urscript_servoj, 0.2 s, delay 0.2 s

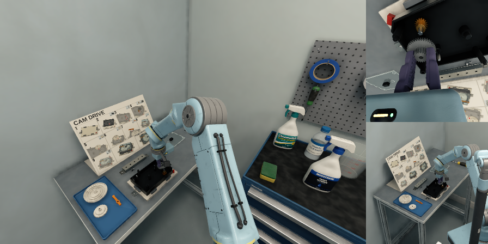R joints 11 43 23 95 -36 55 -13, 606 41 72, 0 0 -100, -35 94 0, 18. Torso joints 523. Base. Camera 23 152 682, 79 -31 -53, -37 -93 0
servoj([0.1866, 0.7428, 0.4017, 1.6583, -0.6286, 0.9533, -0.2257])
rq_move(191)
set_torso([0.523])
set_base([0.000, 0.000, 0.0000])

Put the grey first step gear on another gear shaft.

servoj([0.1764, 0.7783, 0.3856, 1.6700, -0.6301, 0.8986, -0.1957])
rq_move(255)
set_base([0.000, 0.000, 0.0005])
